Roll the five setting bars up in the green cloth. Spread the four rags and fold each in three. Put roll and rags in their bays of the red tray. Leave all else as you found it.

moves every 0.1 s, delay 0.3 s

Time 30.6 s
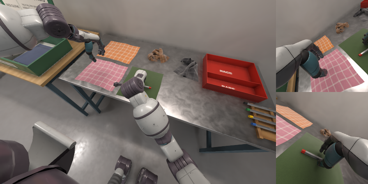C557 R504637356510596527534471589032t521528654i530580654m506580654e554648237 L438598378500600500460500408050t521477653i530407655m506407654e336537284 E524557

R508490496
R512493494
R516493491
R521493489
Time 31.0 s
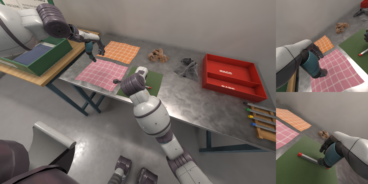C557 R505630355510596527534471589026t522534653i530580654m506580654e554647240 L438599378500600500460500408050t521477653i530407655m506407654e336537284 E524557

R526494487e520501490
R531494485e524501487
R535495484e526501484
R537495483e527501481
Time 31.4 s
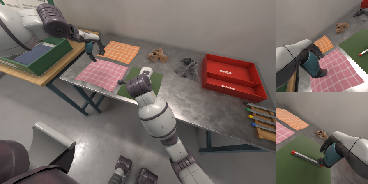C557 R513627351510596527534471590025t522535653i530580654m506580654e558648238 L438599378500600500460500408050t521477653i530407655m506407654e336537284 E524557

R540496481e529500479
R542495480e531499476
R545496479e532498474
R547496478e533496471
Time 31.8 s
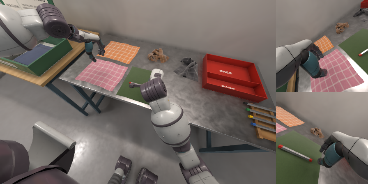C557 R528625344510596528534471589025t522535653i530580654m506580654e569648231 L438599378500600500460500408050t521477653i530407655m506407654e336537284 E524557

R547497477e534495468
R548496478e535492467
R548497478e535490465
R549497478e535488463
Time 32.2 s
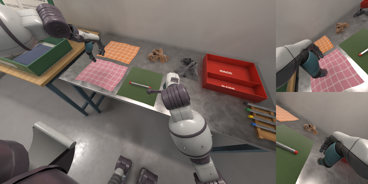C557 R545623337510596527534471590025t522535653i530580654m506580654e582647220 L438599378500600500460500408050t521477653i530407655m506407654e336537284 E524557

R548498478e534486461
R547499478500500499500
R546498479
R544498480
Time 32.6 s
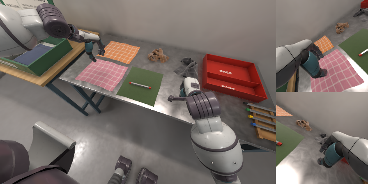C557 R568622326510596527534471589025t522535653i530580654m506580654e597643205 L438599378500600500460500408050t521477653i530407655m506407654e336537284 E524557

R542499481
R540500482
R540500482e523476463
R541501482
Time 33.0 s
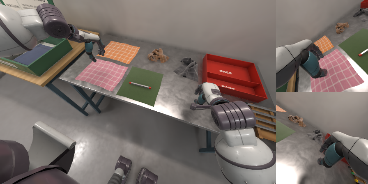C557 R584621319510596528534471589025t522535653i530580654m506580654e609636189 L438599378500600500460500408050t521477653i530407655m506407654e336537284 E524557

R542501482
R544502482
R545502481
R546502481500500500500
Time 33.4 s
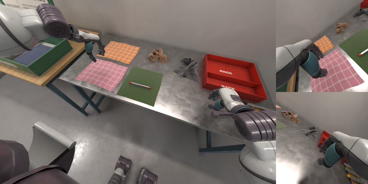C557 R602621311510596527534471589025t522535653i530580654m506580654e619626173 L438599378500600500460500408050t521477653i530407655m506407654e336537284 E524557

R547502481
R547503481
R547504481
R547503481
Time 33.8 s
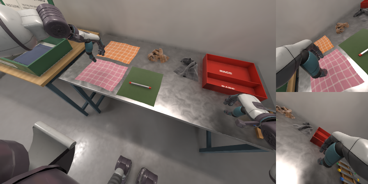C557 R623622302510596528534471589025t522535653i530580654m506580654e625615157 L438599378500600500460500408050t521477653i530407655m506407654e336537284 E524557

R546503482499499499500
R544504483
R543504483500500500500
R541505484
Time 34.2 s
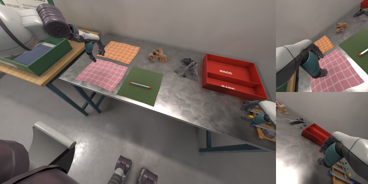C557 R641623295510596528534471589025t522535653i530580654m506580654e628604144 L438599378500600500460500408050t521477653i530407655m506407654e336537284 E524557

R539505485
R535505486
R533505487
R529505489
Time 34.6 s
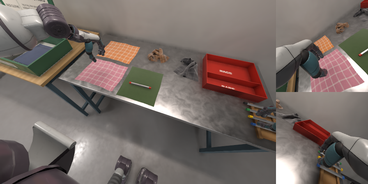C557 R661625288510596528533471590025t522535653i530580654m506580654e630595137 L438599378500600500460500408050t521477653i530407655m506407654e336537284 E524557

R525505490
R521505492
R517506493
R513507495
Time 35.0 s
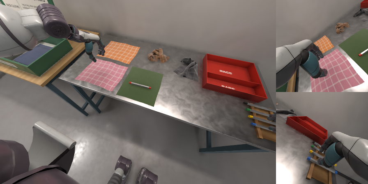C557 R674627282510596528534471589025t522535653i530580654m506580654e631590134 L438599378500600500460500408050t521477653i530407655m506407654e336537284 E524557

R510509496
R507510497
R505510497
R502507498
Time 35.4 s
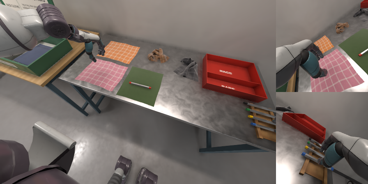C557 R681630280510596528534471589025t522535653i530580654m506580654e631588133 L438599378500600500460500408050t521477653i530407655m506407654e336537284 E524557

R501504499
R500501500
hold
hold
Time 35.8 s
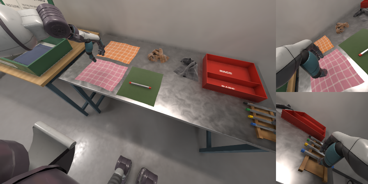C557 R683633279510596528534470589025t522535653i530580654m506580654e631589133 L438599378500600500460500408050t521477653i530407655m506407654e336537284 E524557

R500504500
R500508500
R500512500
R500513500
R500513500
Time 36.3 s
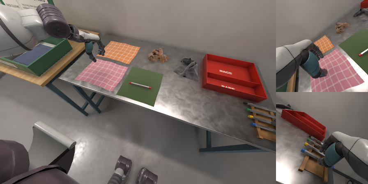C557 R683634279510596528534470589025t522535653i530580654m506580654e631589133 L438599378500600500460500408050t521477653i530407655m506407654e336537284 E524557

R500509500
R500504500
R500503500t500501500i500499500
Rt500504500i500495500m499496500
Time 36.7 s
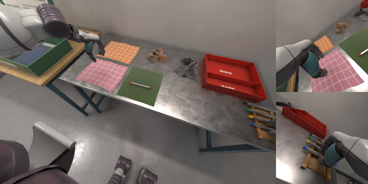C557 R683639279510596528534471589025t522535653i530580654m506580654e630591133 L438599378500600500460500408050t521477653i530407655m506407654e336537284 E524557

hold
Rt500504500i500495500
Rt499503500i500495500m500496500
Rt499503500i500495500m500496500
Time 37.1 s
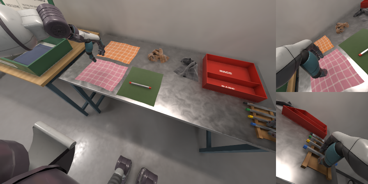C557 R683640279510596527534471589022t522537653i530579655m506580654e630591133 L438599378500600500460500408050t521477653i530407655m506407654e336537284 E524557

Rt499498500i500499500m500496500
Rt500499500i500498499m500501500
Rt501508498i500493498m501499499
Rt502517495i500488496m501496498
